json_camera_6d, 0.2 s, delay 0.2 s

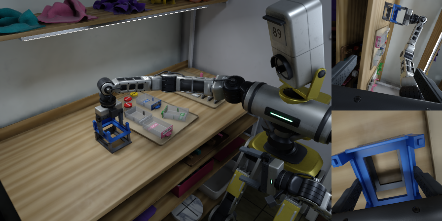R -248 78 1119, -1 85 53, 71 -36 60, 95. L 263 182 829, -69 -23 68, -11 -90 -42, 110. Base. Camera 738, 1 -85 -53
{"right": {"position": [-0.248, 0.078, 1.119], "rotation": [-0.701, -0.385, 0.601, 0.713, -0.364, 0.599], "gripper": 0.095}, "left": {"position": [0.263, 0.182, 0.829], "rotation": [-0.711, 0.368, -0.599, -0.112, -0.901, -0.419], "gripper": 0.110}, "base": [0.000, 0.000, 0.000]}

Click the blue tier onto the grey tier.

{"right": {"position": [-0.248, 0.089, 1.125], "rotation": [-0.700, -0.385, 0.601, 0.714, -0.364, 0.599], "gripper": 0.089}, "left": {"position": [0.264, 0.182, 0.829], "rotation": [-0.711, 0.368, -0.599, -0.112, -0.901, -0.420], "gripper": 0.110}, "base": [0.000, 0.000, 0.000]}
